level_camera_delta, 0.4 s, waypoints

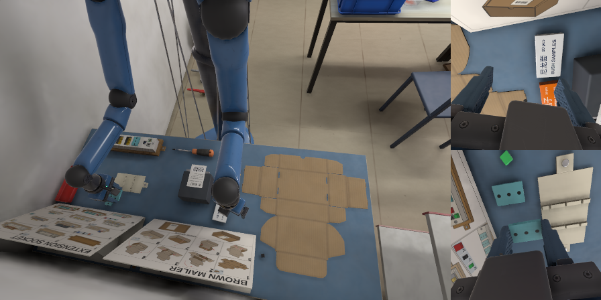R -552 864 243, 0 100 -1, 15 1 99, 45. L -60 814 168, 0 100 0, -87 0 50, 94. Base. Camera 921, -9 89 44, 99 10 0

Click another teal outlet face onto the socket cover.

R497473653501500500490 L500500501500500500500 B500500500
